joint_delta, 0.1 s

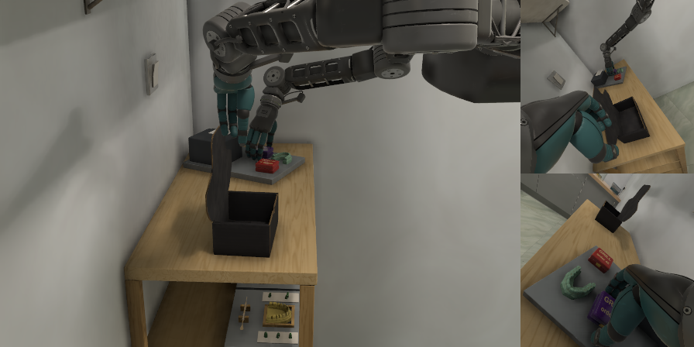R joints -13 54 13 72 95 -73 -98, 380 -580 895, 9 -5 -99, 44 90 -1, 70, tips 15 4 124, 21 90 125, 4 90 125, -12 91 122. L joints 103 51 -108 111 118 -48 -37, 461 95 1158, -1 -1 -100, -7 100 -1, 34, tips 15 -22 125, 21 -72 125, 4 -71 125, -13 -72 122. Torso joints 495. Base. Camera 482 1137 1473, -5 -93 -35, -100 6 -1

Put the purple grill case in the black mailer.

R499500501501500500501490t500505500i500493500m500495500r500495500 Lt500500500i500500500m500500500r500500500 B500500500
